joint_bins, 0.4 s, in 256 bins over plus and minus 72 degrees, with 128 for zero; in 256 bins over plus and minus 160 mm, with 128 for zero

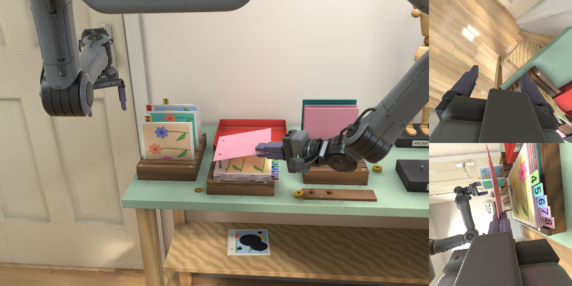R joints -2 58 -81 95 23 38 110, 207 -149 115, 41 89 -17, 0 -19 -98, 5. L joints -2 3 8 103 16 -102 7, 410 333 147, 0 0 -100, 50 -87 0, 94. Torso joints 532. Base. Camera -773 -166 599, 90 13 -43, 12 -99 -4

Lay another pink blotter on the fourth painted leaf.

128 126 128 124 128 130 128 0 128 128 128 128 128 128 128 255 128 128 128 128
